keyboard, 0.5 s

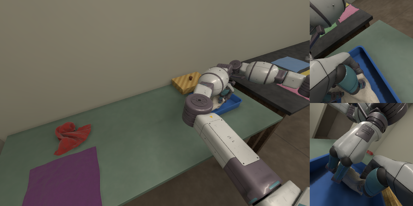R 412 714 917, -31 94 -14, -85 -34 -39, 0, tips 21 50 152, 28 69 155, 5 66 153. L 443 713 825, -31 94 -15, -85 -34 -40, 0, tips 23 -50 152, 31 -70 154, 6 -70 153. Base. Camera 773, -4 65 76, 100 5 0

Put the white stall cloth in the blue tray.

R> d16 f11 w8 L> d16 f12 w8
